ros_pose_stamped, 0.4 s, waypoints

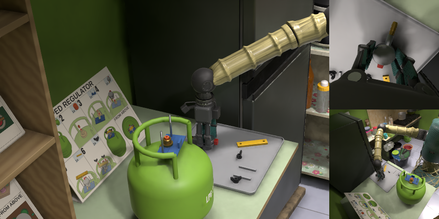R 783 -326 46, -1 0 -100, 10 -99 0, 53. Camera 131 1133 1167, 41 -74 -53, -89 -45 -7
pose: {position: {x: 0.7831, y: -0.3264, z: 0.0463}, orientation: {x: -0.999, y: -0.050, z: 0.005, w: 0.001}}
gripper: {position: 0.0533}

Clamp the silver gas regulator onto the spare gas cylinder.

pose: {position: {x: 0.7837, y: -0.3213, z: 0.0726}, orientation: {x: -0.999, y: -0.050, z: 0.001, w: 0.001}}
gripper: {position: 0.0435}
